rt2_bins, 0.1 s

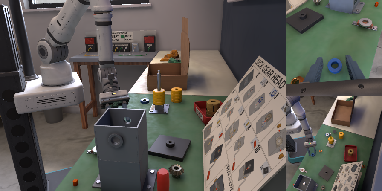R 258 -423 34, -1 -80 -60, -100 1 0, 48. Camera 67 -1211 421, 32 88 -34, 93 -36 -4

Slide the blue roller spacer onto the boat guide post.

0 128 128 125 128 128 128 143
